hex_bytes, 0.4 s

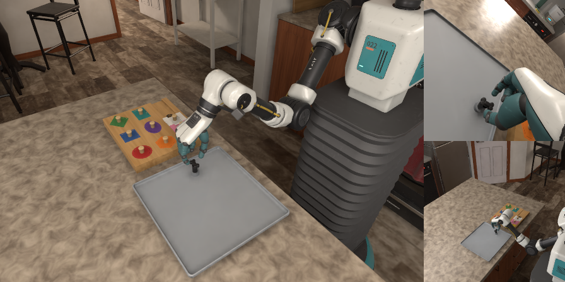R -58 592 635, 0 100 0, -82 0 -57, 18, tips 15 24 124, 15 70 125, 7 43 74, -10 40 66, -22 39 60. Base. Camera 662, -1 64 77, 100 1 0

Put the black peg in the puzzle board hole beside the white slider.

7F080D8AC7F17F5827D01800800800800800800800800800800800800800800800800800800
